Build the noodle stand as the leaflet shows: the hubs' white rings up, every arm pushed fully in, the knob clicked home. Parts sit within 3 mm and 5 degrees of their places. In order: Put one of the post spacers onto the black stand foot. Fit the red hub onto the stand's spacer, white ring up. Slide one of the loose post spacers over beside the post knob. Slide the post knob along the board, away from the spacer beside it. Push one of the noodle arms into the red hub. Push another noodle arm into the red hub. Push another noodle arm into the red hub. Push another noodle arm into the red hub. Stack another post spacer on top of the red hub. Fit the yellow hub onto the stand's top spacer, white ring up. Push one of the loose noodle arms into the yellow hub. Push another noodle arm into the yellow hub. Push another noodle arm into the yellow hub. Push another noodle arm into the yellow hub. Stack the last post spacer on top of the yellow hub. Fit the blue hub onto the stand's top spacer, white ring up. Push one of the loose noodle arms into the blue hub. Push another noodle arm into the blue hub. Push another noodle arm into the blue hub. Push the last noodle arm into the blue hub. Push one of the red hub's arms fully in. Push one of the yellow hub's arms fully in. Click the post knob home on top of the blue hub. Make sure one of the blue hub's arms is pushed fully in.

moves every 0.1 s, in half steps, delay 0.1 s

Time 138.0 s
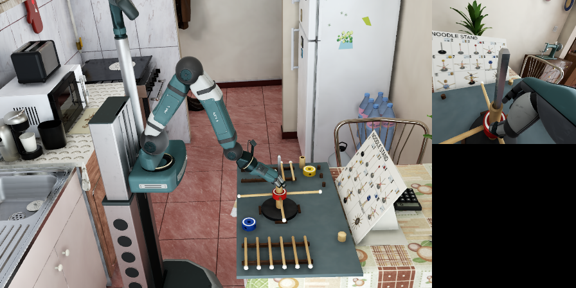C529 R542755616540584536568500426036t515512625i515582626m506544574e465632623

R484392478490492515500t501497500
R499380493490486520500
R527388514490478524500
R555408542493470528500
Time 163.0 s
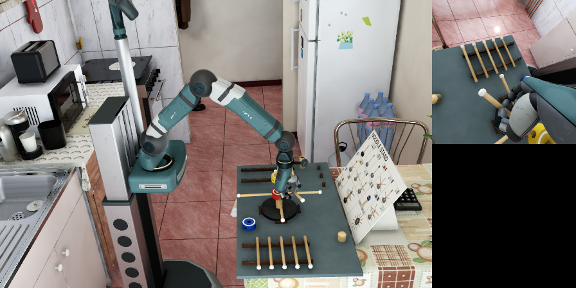C529 R558754595556580523427560469000t518537606i519554608m507545563e479643616

R516498517500470500500
R500498509500492500500
R487498503500514500500
R486498502500516500500
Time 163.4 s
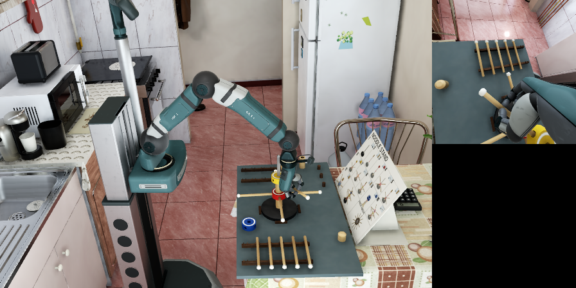C529 R560753597552580530431560460000t518537606i519554608m507545563e480644616

R492498503
R498500499
R500500496
R501498494
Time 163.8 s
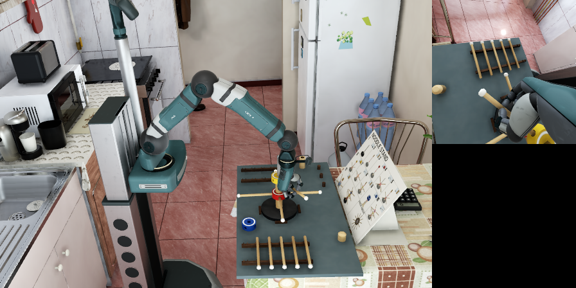C529 R559753596554580528429560463000t518537606i519554608m507545563e480644616

R504500493
Rt502518491i506479479
hold
hold
R500498496500502500500
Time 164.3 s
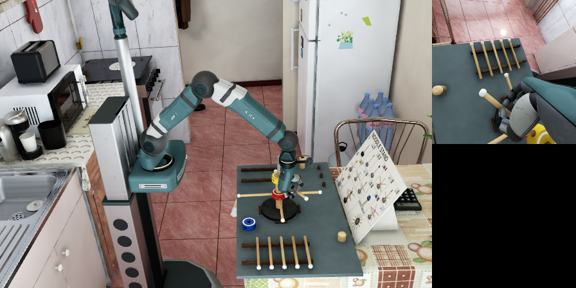C529 R560753595554580528429560463000t517537606i519554608m507545563e480644615

R502498496
R502498496500500500500
hold
hold
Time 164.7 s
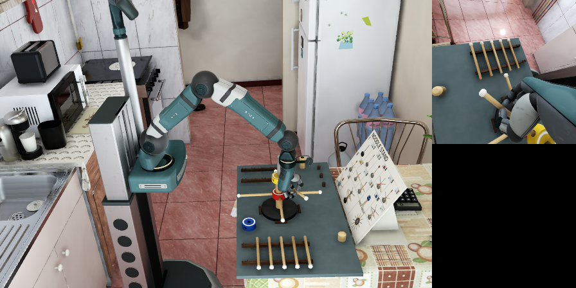C529 R559753595554580527429560464000t517537606i519554608m507545563e480644615

R497498501500504500500
R492498503500508500500
R493496501
R497496496t502514494i504483485
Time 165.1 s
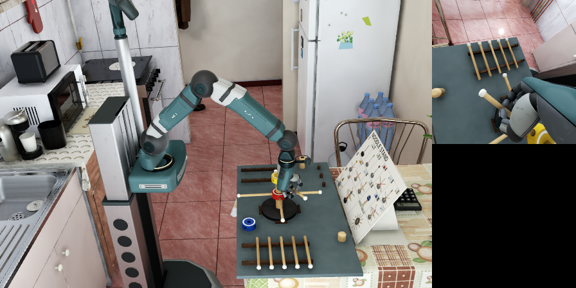C529 R559753595555580525428560466000t517537606i519554608m507545563e479643616

Rt501505498i502493495
Rt500499500i500501500
Rt500496501i499503500
R500498500t500495501i499505500
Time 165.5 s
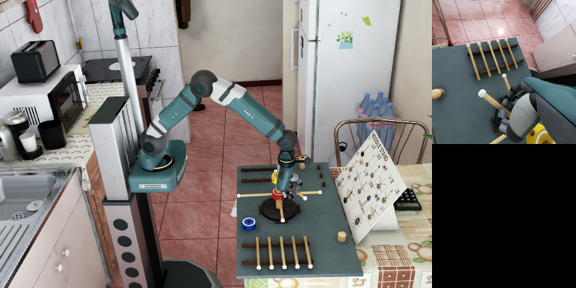C529 R558752595555580525428560466000t517535606i520555608m507545563e479643615

Rt500491501i498512499m500499505
Rt500494500i498510499m500500506
Rt501498500i499506500m500500506
Ri500501500m499500506
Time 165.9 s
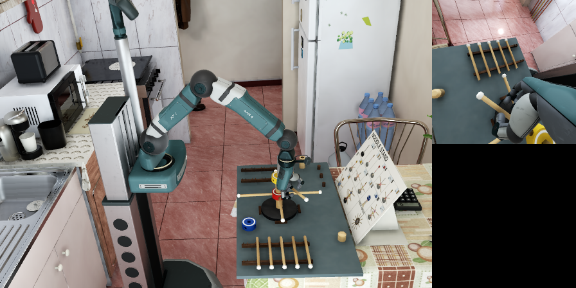C529 R558752595555580525428560466013t517527607i517566607m507544568e479643616

Rm499499505
hold
Rm500500502
R498498499
R489484495500502500500
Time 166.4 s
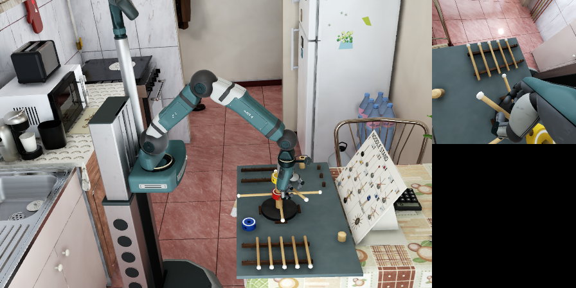C529 R558752595555580525428560466011t518528607i518566608m506543574e479643616

R479472489500504500500
R470478480500506500500
R464498470500510500500
R453524451500514500500t500503498i500497499m500500499
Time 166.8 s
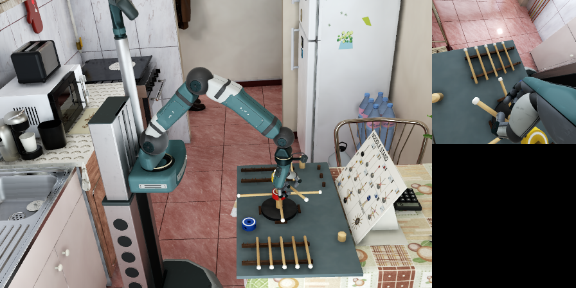C529 R555748593555580524427560468011t518529607i518566608m506543574e475640615

R439544435500518500500t500502499i500497500m500500501
R431556424500522500500t500504498i500496498m500500499
R427560420500526500500t500499500i500500501m500500501
R425562419500526500500t500503499i501497499m500500499
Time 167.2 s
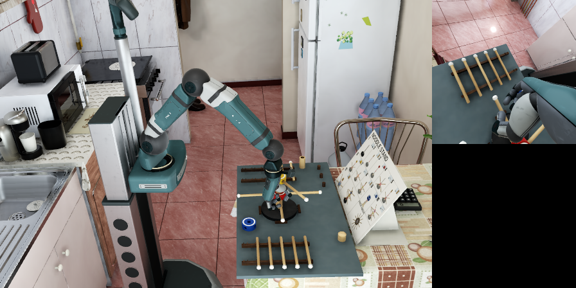C529 R543756579558580517424560478007t518531606i518564607m506543574e472640609

R424562420500526500500t500498501i500501501m500500501
R426562421500526500500t500499501
R429560423500526500500
R440556433500522500500
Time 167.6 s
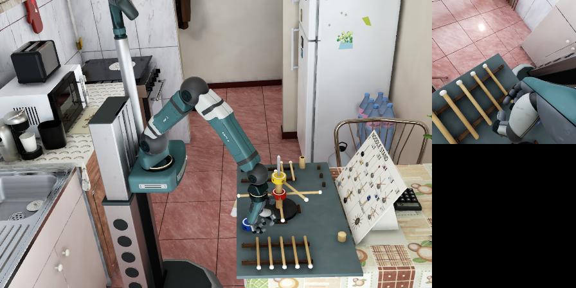C529 R529768564560580507421560491006t518532605i518563607m506543574e471643598

R452552448500518500500
R470548467500512500500
R484542483500508500500
R494526495
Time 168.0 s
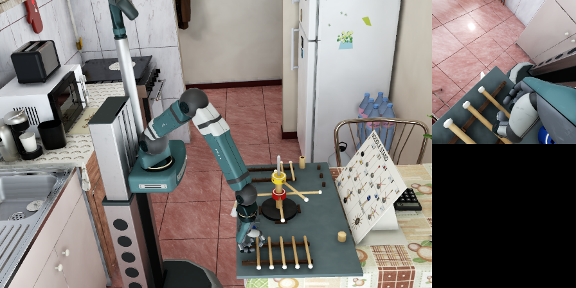C529 R517781550560580498420560503008t518530606i518564608m506543574e471650589

hold
hold
hold
hold
R504510500
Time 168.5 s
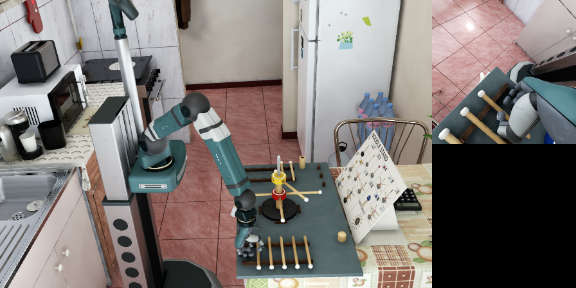C529 R516784549560580496420560504008t518530606i518564608m506543574e472652587

R507522499500498500500
R510526498
R509522500t500505500i500495500
R504514502
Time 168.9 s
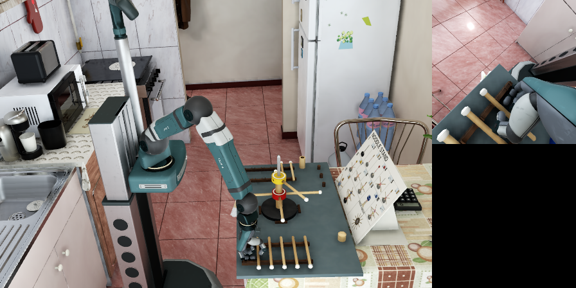C529 R518788549560580497420560504008t518530606i518564607m506543574e474654586

R502510501
Ri501496501
Rt500497500i500496501
Rt500496500i500496501
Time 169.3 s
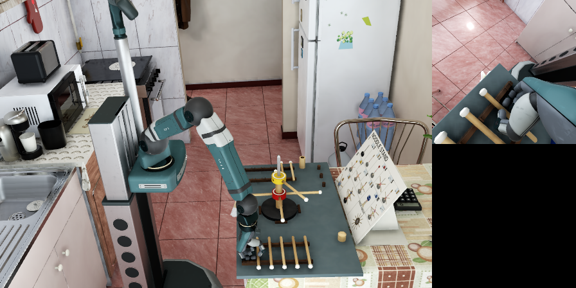C529 R518789549560580497420560504001t518535606i518559607m506543574e474655585

Ri500496500
Rt500504498i500497498m500500499
R504500500500498500500t501514494i502490493m500500497
R504482500500494500500t503522488i504483487
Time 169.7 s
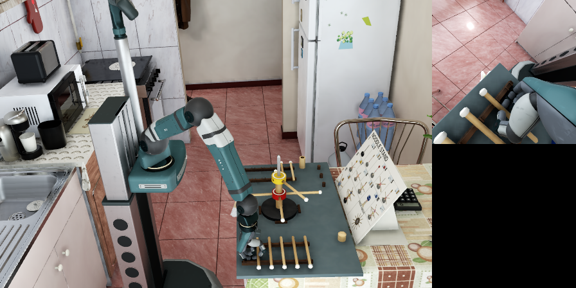C529 R518789549560580497420560504000t518533606i519554607m506543574e474656585

R503464499498486499500t502521488i504482486m500500497
R496472498498464499500t503521487i504480485m500500497
R495492502498442499500m500500497
R495500513496428498500m500500497
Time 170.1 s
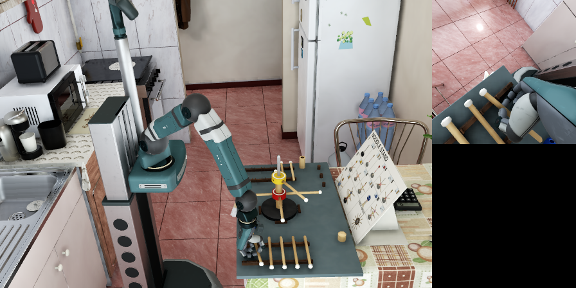C529 R518784549560580508421560489000t518537605i519554607m506543570e472653587

R494496529496424498500m500500497
R495486549496424498500
R497478566496422500500m500500497
R497470580496422500500
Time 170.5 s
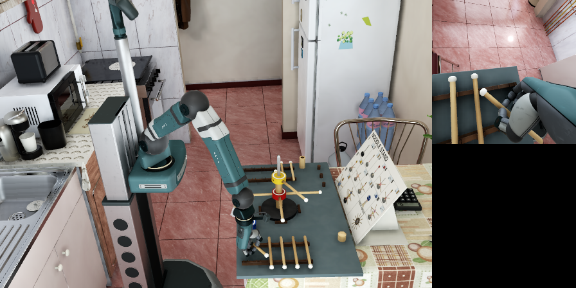C529 R517783556551579533436561452000t518537605i519554607m506543567e471650588

R498464591497424501500
R499460598497424501500i505479484m500501498
R499458598496424500500
R499460598496424500500
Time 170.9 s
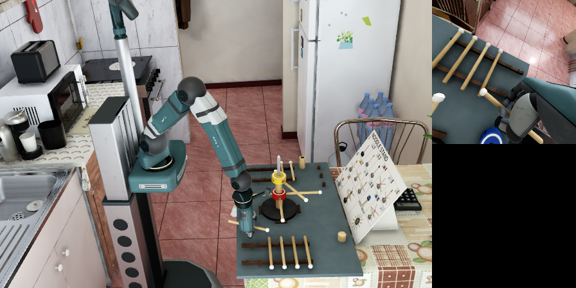C529 R515776575526581553473559424000t518537605i519554608m506544564e469642598

R502460598497424501500
R502462596497424501500
R502464596497424501500
R505466595497422501500
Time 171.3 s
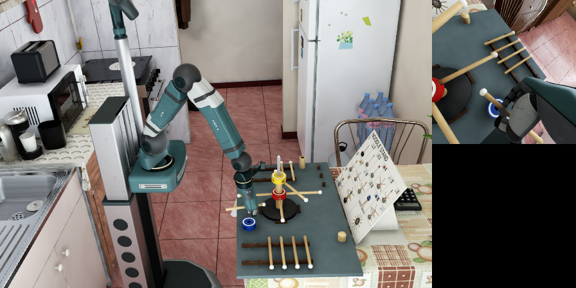C529 R513768596494582557518557420000t518537605i519554608m506544563e465634611

R509468592497422501500
R512472590496424503500
R516476587496424503500
R521478585496424503500
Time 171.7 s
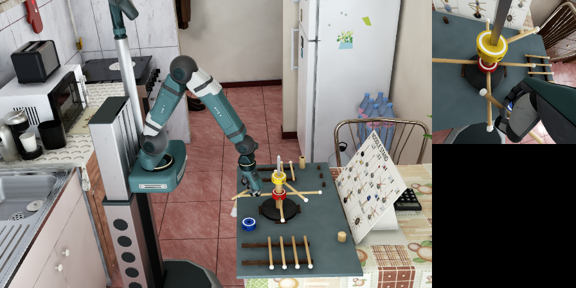C529 R513761616462583540562555444000t518537605i519554608m506544563e462630621

R526480585498424504500
R529484584497424505500
R531488584497424505500
R535490581497424505500
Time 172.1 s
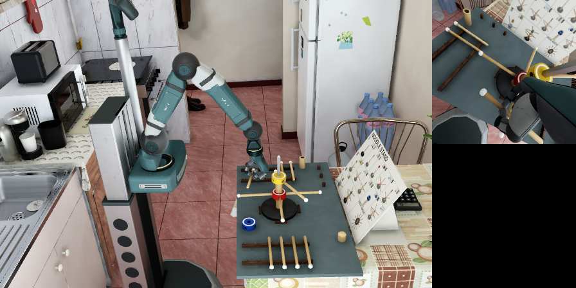C529 R517757633445583511581556485000t518537605i519554608m506544563e464630629

R536492579497426505500
R532494568498436504500
R529496553498448504500
R526500524500466504500t502520488i505479483m500501499
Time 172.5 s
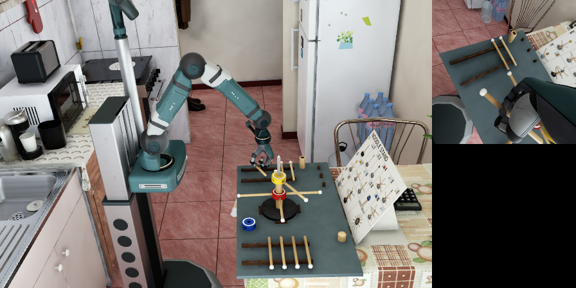C529 R524755647444581481577559526000t518537605i519554608m506544563e469634637

R524504501499482502500
R515506492
hold
R500500500
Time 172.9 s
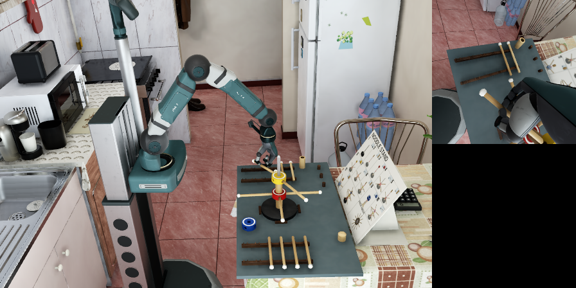C529 R528756648446580474572560535000t518537606i519554608m506545562e473636639

R500500500500500500500
R500500500
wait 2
R503498495500502500500
R507498490500504500500
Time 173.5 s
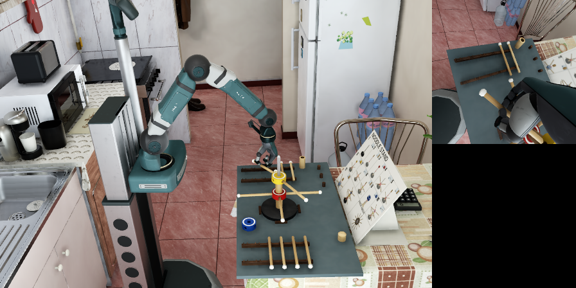C529 R528756648446580474572560535000t518537606i519554608m506545562e473636639

R509500487
R507500486
R504498488
R501494494
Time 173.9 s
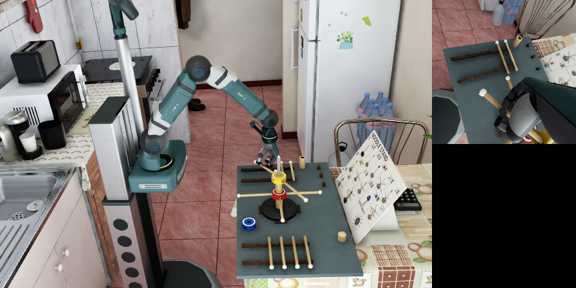C529 R530756646446580475573560534000t518537606i519554608m506545562e474637638

R503492495
R502490492500496500500
R491492486500480500500
R482494482500470500500
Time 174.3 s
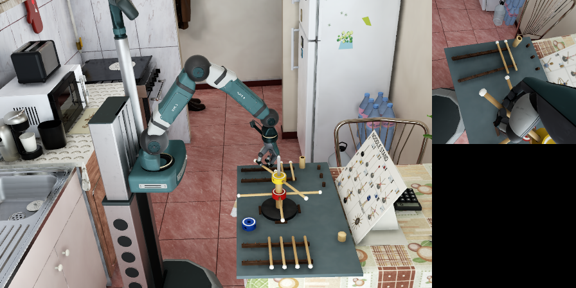C529 R530754645446580473571560536000t518537606i519554608m506545562e473637638

R498494490500494500500
R522496505500526500500
R537498510500544500500
R535498507500542500500
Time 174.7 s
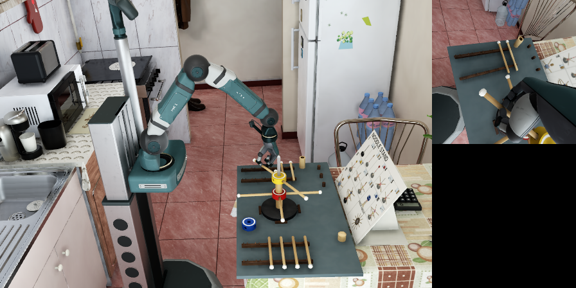C529 R530753644445580474572560534000t518537606i519554608m506545562e472636637

R509498496500510500500
R484500487501476498500
R472498481501458498500
R474498480500458500500
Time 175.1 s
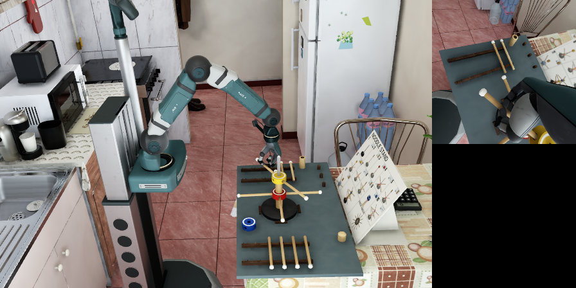C529 R531754644444580477574560531000t518537606i519554608m506545562e474637637

R497500492500490500500
R522500505500526500500
R534500508500544500500
R533498506500542500500
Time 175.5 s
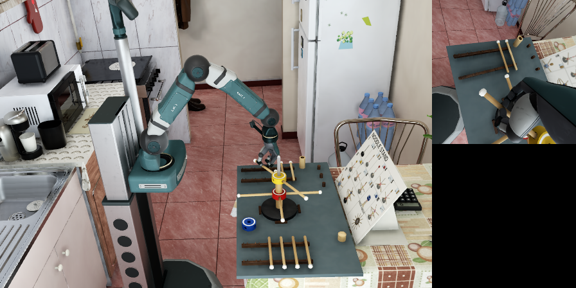C529 R531754644445580475572560533000t518537606i519554608m506545562e473636637

R511498497501510498500t502519488i505479481
R486498488501476498500
R473498482501456498500
R474498480500458500500
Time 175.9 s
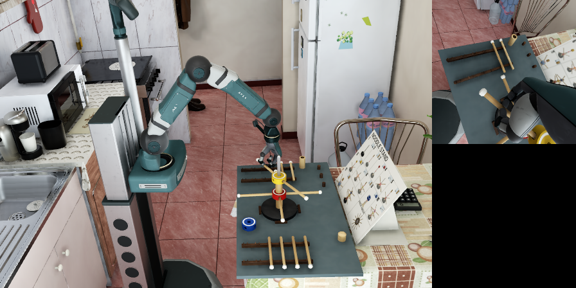C529 R531753643445580475572560534000t518537605i519554608m506545562e474637637

R497500492500490500500
R521500504500526500500
R533500506500544500500
R531498505500542500500
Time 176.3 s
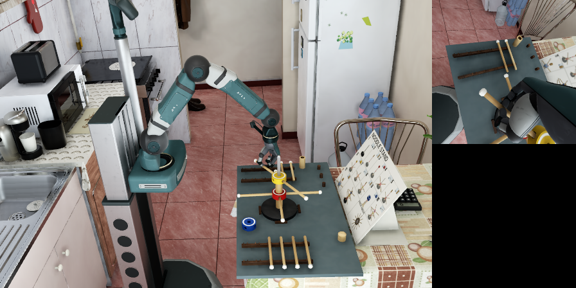C529 R531754643445580474572560534000t518537605i519554608m506545562e473636637

R511498497500510500500
R488498489501476498500
R473498482501458498500
R476498481500460500500
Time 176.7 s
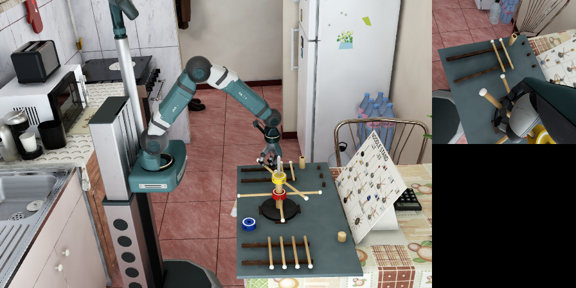C529 R531753643446580474572560534000t518537605i519554608m506545562e474637636

R498500490500490500500
R520500501500524500500
R529498504500538500500
R524498501500532500500
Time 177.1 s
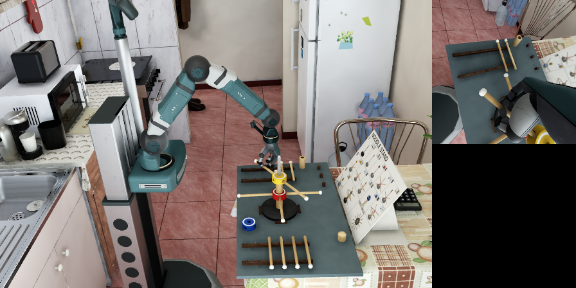C529 R531753642446580472571560537000t518537605i519554608m506545562e473636636

R509498496501508498500
R494498490501486498500
R493496492500484500500
hold
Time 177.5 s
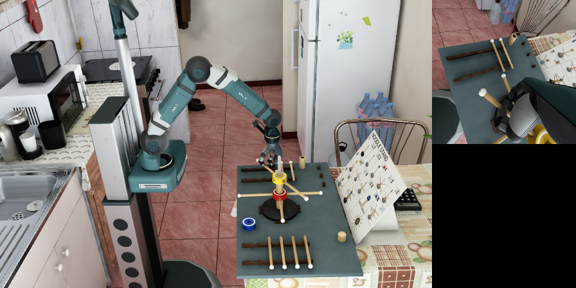C529 R532753642445580475573560533000t518537605i519554608m506545562e474637636

R500498500t502519489
R497498505
R495498506
R496500507
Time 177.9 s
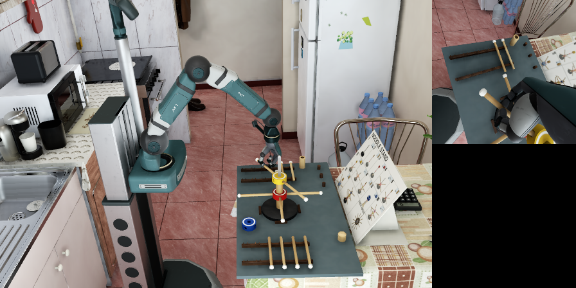C529 R531753642445580475572560533000t518537605i519554608m506545562e473637636

R497500505
hold
R498500504
hold
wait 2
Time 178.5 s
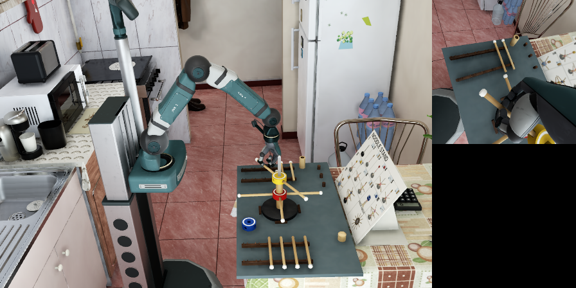C529 R531753643445580475572560533000t517537605i519554608m506545562e473636637

R501500498
R505502496500500500500
R505502494500502500500
R504502493500500500500
R494502486501482498500
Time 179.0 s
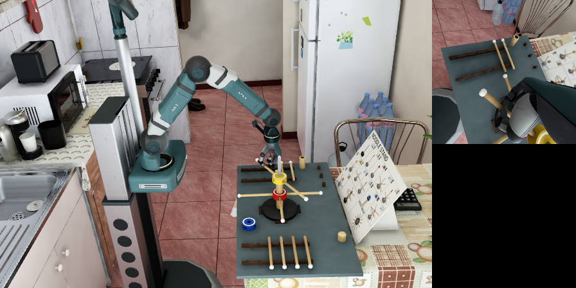C529 R531753643445580475572561533000t517537605i519554608m506545562e474637637

R487502482501470498500
R498500490500494500500
R518498500500526500500
R529500504500538500500t502518490i505479480
